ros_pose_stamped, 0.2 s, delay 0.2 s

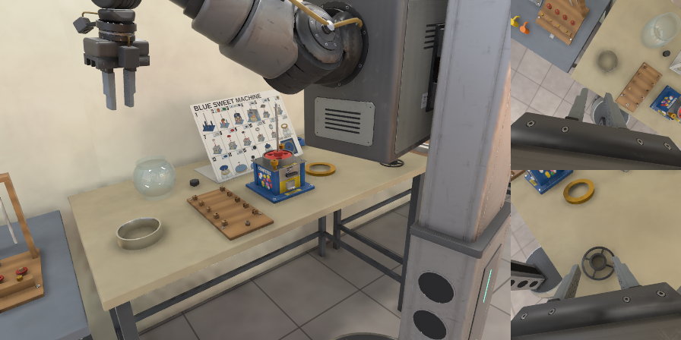R 257 -537 73, 44 50 -74, 75 -66 0, 58. L 423 400 383, 19 9 -98, 18 -98 -5, 30. Base. Camera -277 669 497, 69 -62 -37, -68 -73 -7
right_pose: {position: {x: 0.2572, y: -0.5375, z: 0.0729}, orientation: {x: -0.851, y: -0.384, z: -0.327, w: 0.148}}
right_gripper: {position: 0.0579}
left_pose: {position: {x: 0.4229, y: 0.4002, z: 0.3828}, orientation: {x: -0.990, y: -0.088, z: -0.101, w: 0.034}}
left_gripper: {position: 0.0298}
base: {forward: 0.0000, left: 0.0000, turn_left: 0.000}

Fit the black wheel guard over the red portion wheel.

right_pose: {position: {x: 0.2724, y: -0.5213, z: 0.0299}, orientation: {x: -0.852, y: -0.380, z: -0.328, w: 0.147}}
left_pose: {position: {x: 0.4234, y: 0.4000, z: 0.3827}, orientation: {x: -0.990, y: -0.088, z: -0.101, w: 0.034}}
